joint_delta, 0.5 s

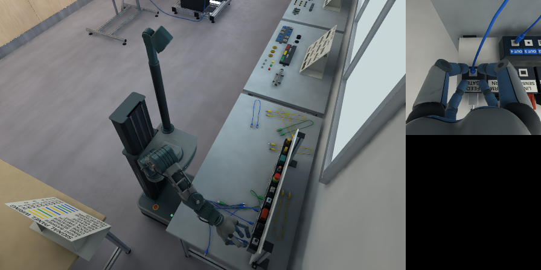R joints 88 -67 27 109 -16 -5 -60, 625 -283 167, 78 -1 -63, 45 70 55, 38, tips 0 -27 157, 26 0 157, 0 31 158, -31 0 158. Torso joints 580. Base. Camera 589 -611 1385, -27 53 -81, 90 44 -1

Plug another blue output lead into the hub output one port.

R560431412637459470444489t500504500i495500500m500492499r508500499 B500500500
